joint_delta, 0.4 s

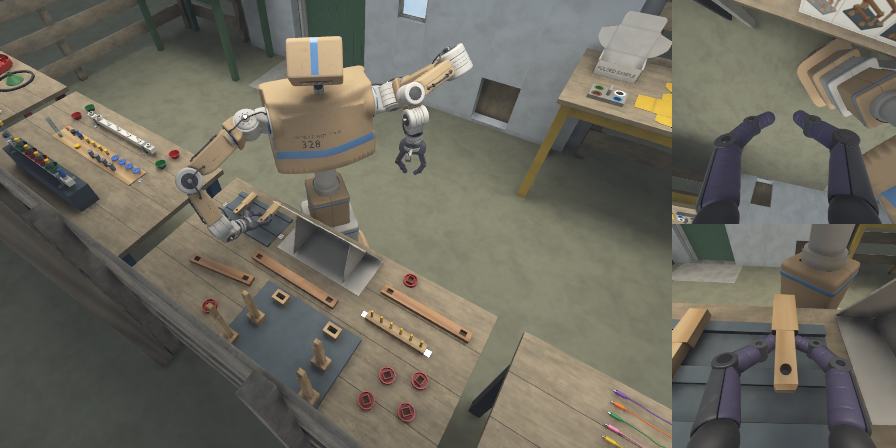R joints 67 61 -121 91 -55 48 71, 115 -304 916, -56 68 -47, 77 64 0, 15, tips 0 -15 145, 0 17 146. L joints 145 35 -117 125 -73 37 -127, 308 261 1203, 2 4 -100, -53 -85 -5, 20, tips 0 19 146, 0 -18 147. Torso joints 617. Base. Camera 1228 -235 2200, -60 13 -79, 26 96 -4

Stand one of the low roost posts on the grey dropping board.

R500503502507500497503485t500531481i500454468 L500500500500500500500501t500500500i500500500 B500500500
